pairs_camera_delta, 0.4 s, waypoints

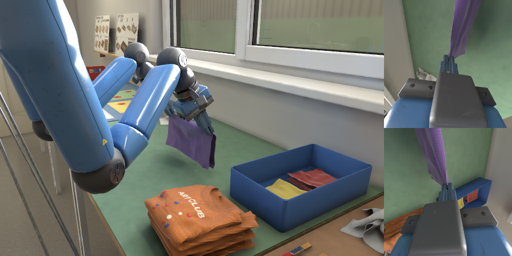R 44 4 869, 42 74 53, 73 -62 28, 2. L -77 -57 1050, 41 74 53, -74 61 -29, 3. Base. Camera 1209, 0 -95 -32

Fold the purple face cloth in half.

R: position x=+1 y=-2 z=+0 rotation rx=+1.8 ry=+1.0 rz=-2.7 grip=-2 | L: position x=+1 y=-2 z=+0 rotation rx=+1.9 ry=+0.9 rz=-2.8 grip=+3 | base forward=+0 left=+0 turn_left=+0.0
